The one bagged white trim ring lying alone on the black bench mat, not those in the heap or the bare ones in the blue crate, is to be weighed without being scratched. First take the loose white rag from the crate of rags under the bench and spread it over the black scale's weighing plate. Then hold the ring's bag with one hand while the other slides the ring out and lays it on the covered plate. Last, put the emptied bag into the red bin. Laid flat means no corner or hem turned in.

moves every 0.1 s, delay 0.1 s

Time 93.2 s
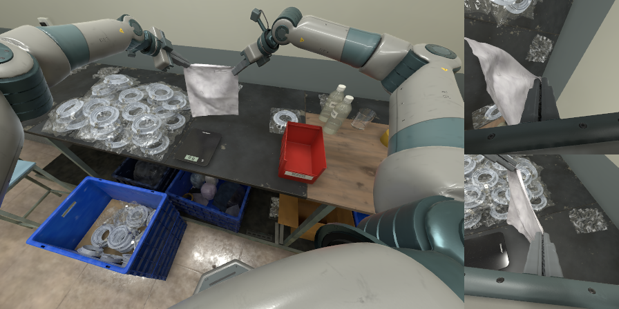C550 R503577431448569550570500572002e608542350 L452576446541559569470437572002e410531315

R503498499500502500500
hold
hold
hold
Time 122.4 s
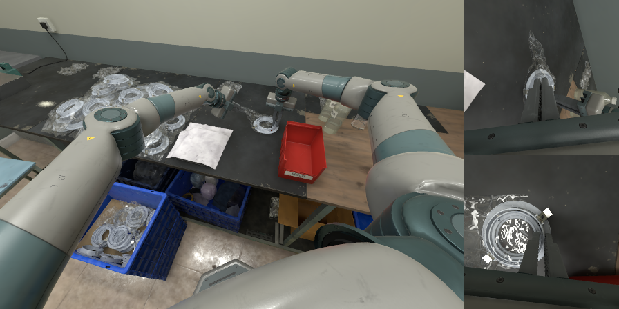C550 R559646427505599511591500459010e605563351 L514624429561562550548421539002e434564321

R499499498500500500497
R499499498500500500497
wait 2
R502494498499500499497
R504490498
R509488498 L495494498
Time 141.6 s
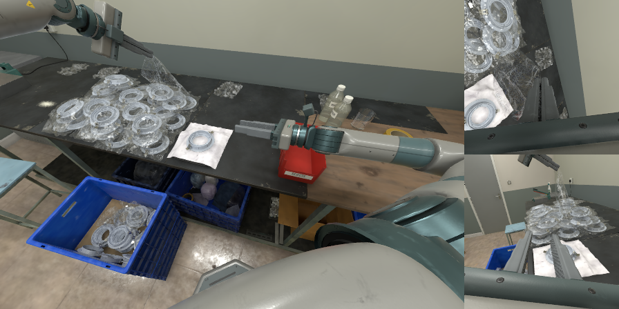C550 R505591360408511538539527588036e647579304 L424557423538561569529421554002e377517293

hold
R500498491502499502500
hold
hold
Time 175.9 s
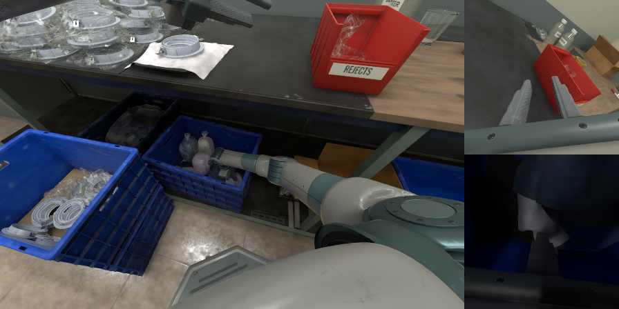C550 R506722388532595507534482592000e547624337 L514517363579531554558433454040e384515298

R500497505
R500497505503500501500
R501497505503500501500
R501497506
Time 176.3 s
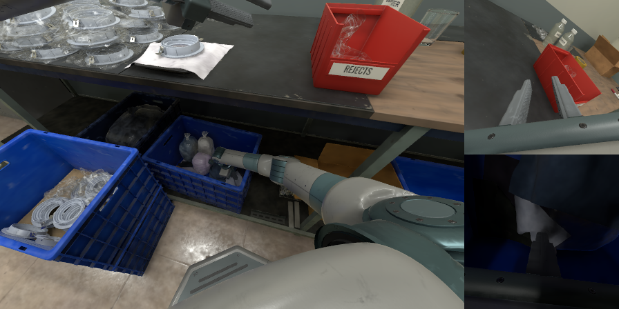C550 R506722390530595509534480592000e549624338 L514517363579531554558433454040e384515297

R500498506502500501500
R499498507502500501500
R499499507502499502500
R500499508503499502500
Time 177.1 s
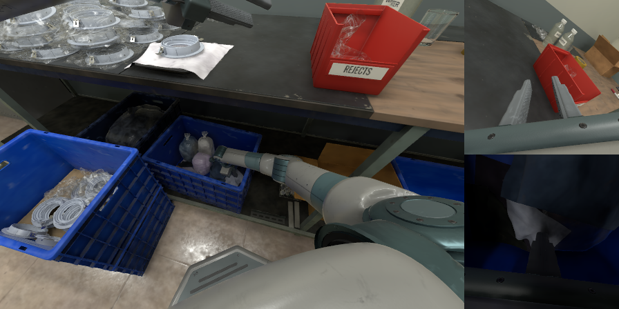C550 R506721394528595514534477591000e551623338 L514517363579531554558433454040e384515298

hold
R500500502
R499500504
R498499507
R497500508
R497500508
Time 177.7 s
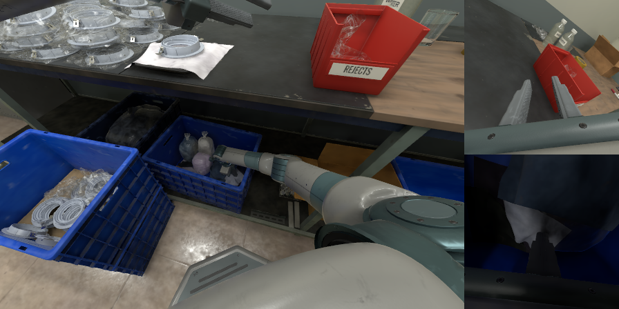C550 R506720396528595514534477591000e549622339 L514517363579531554558433454040e384515298

R497500507
R497500507500500500500
R497500507
R497501506
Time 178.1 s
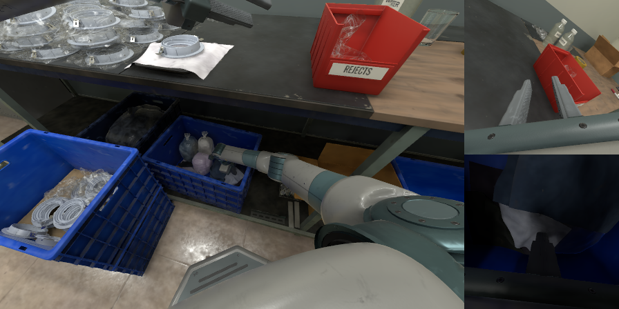C550 R505720398528595513534477591000e546621340 L514517363579531554558433454040e384515298

R498501504
hold
hold
hold
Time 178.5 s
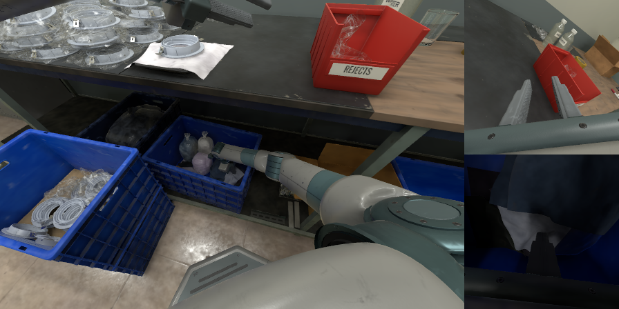C550 R504720399528595513534477591000e544621340 L514517363579531554558433454040e384515298

hold
R500493499
R499486498500501499540
R498478498500501500500
R496472498500500501500
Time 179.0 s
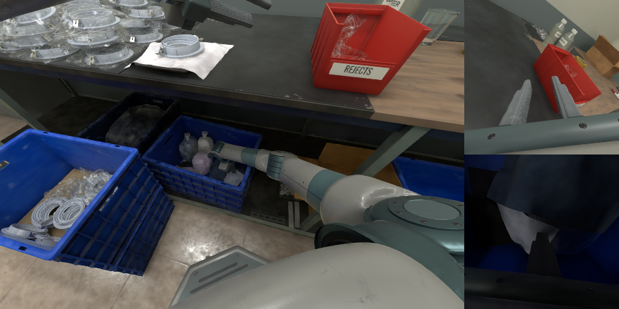C550 R504716399528595513534477591028e546620340 L514517363579531554558433454040e384515297

R494465497499500504500
R491458496499499507500
R488451496498499510500
R487449495498498511500
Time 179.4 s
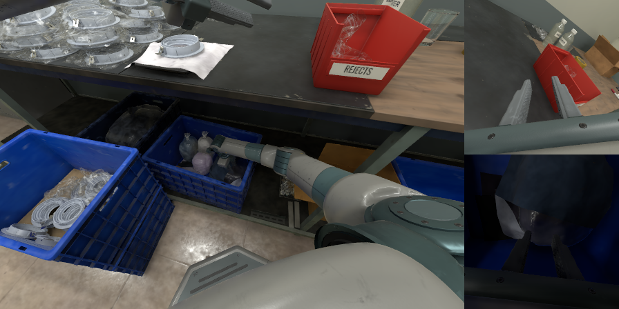C550 R501704398522597513535480591040e555617343 L514517363579531553558433454040e384515297

R488455496498498510500
R491466496499498508500
R495480497
hold
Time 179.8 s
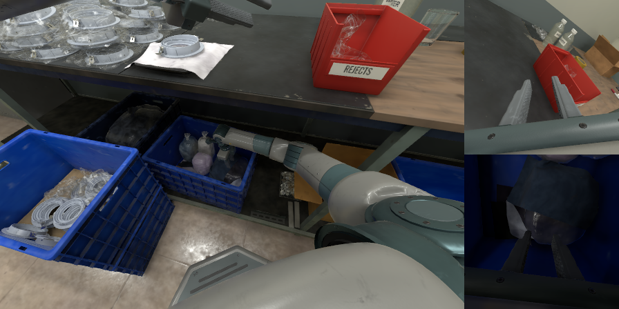C550 R498691397512599512535485592040e562613345 L514517363579531553558433454040e384515297

hold
hold
R497491498499500502520
R494481496499500504500
R490467493499500507500e511496502
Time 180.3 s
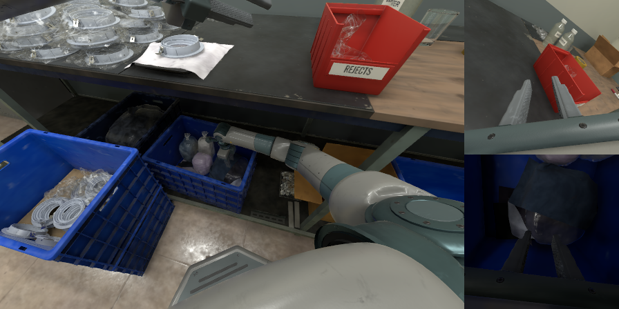C550 R497690396510599511535486593060e563613346 L514517363579531554558433454040e384515297

R487456490499500509500e514494502
R483447487499500512500e515493503
R480442483498500513500
R476444476498502513500
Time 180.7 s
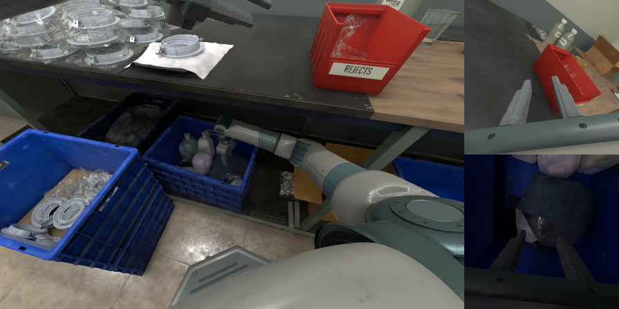C550 R492675393499599511536490593060e569610347 L514517363579531554558433454040e384515297

R472450467499504513500
R469461458499507511500
R467471451500509510500
R466479447500511509500
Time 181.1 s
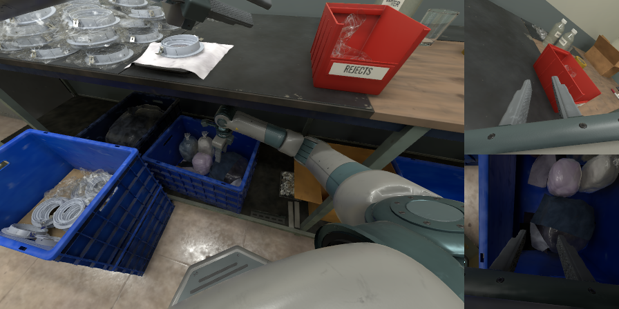C550 R483659382485598510542497591060e570611346 L514517363579531553558433454040e384515297

R466484446500512508500
R468486449500512508500
R471489453499511507500
R477491463500509505500e487506497
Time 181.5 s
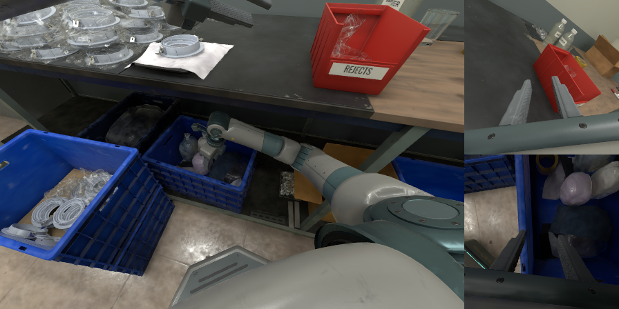C550 R472654365477596513554501584060e565618342 L514517363579531553558433454040e384515297

R483493472500506504500e490501500
R490495484500503502500
hold
hold
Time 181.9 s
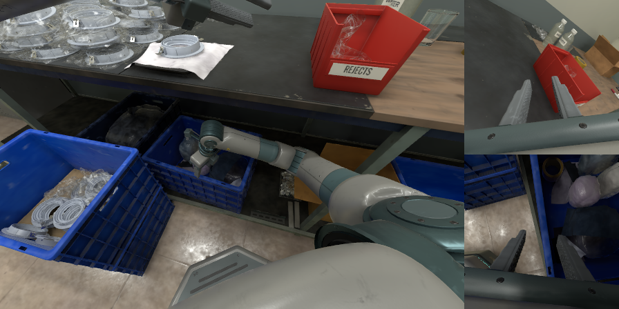C550 R466652356474595515560503580060e562618342 L514517363579531554558433454040e384515298

hold
hold
hold
hold
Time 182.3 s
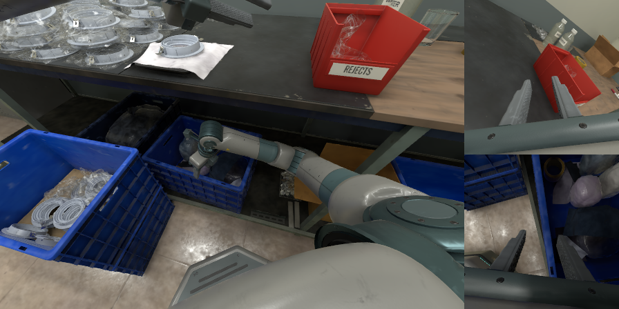C550 R466652356474595515560504580060e562618342 L514517363579531554558433454040e384515297

hold
hold
hold
hold
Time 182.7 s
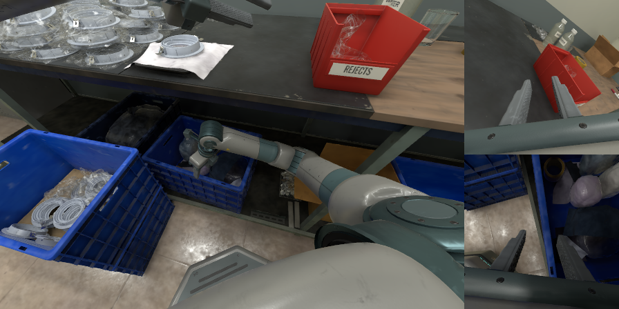C550 R466652356474596515560504580060e562618342 L514517363579531554558433454040e384515297

done
